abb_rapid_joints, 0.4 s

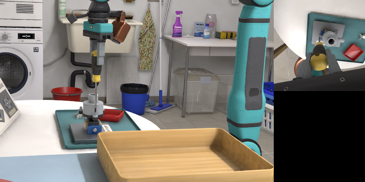R joints -1 -6 103 0 82 162, 598 8 984, 0 0 -100, 33 -95 0, 31. Camera 874 1430 1217, -27 -94 -22, -96 27 5
MoveAbsJ [-0.9,-5.7,103.2,-0.1,82.5,161.9], vmax, fine, tool0;
g_MoveTo 31.1;

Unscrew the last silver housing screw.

MoveAbsJ [-0.8,-5.9,103.6,0.1,81.8,162.2], vmax, fine, tool0;
g_MoveTo 22.7;
